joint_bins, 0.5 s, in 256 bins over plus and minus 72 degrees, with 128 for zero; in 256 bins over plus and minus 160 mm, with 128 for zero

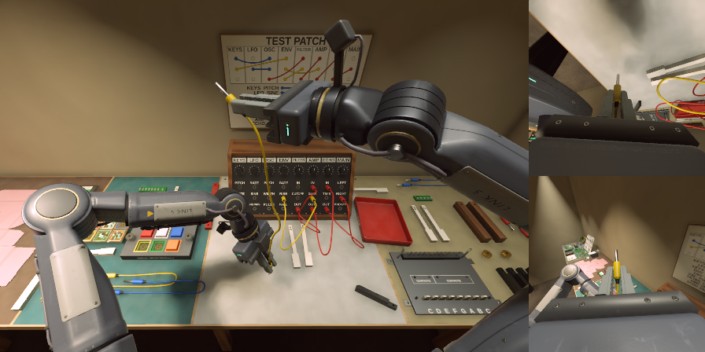R joints 47 33 115 102 124 -32 18, 408 32 580, 52 84 -15, 85 -52 0, 12. L joints 22 58 57 105 139 -56 116, 377 -16 123, -27 -45 -85, 86 -51 0, 12. Torso joints 545. Base. Head 0 42. Camera 57 0 745, 74 0 -67, 0 -100 0

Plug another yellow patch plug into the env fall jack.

159 131 143 142 123 110 134 0 116 119 128 118 114 120 119 0 128 128 128 128 128 128
